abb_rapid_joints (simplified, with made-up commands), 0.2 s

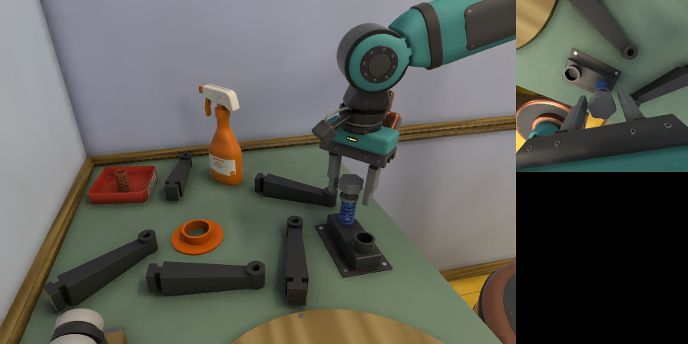R joints 0 6 104 0 69 127, 700 0 101, 0 0 -100, 80 -60 0, 54. Camera 837 494 424, 4 -86 -50, -100 -4 -1
MoveAbsJ [0.0,5.9,104.4,0.1,69.5,126.9], v10, fine, tool0;
g_MoveTo 54.0;

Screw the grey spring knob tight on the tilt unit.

MoveAbsJ [0.0,6.0,104.3,0.0,69.6,90.5], v10, fine, tool0;
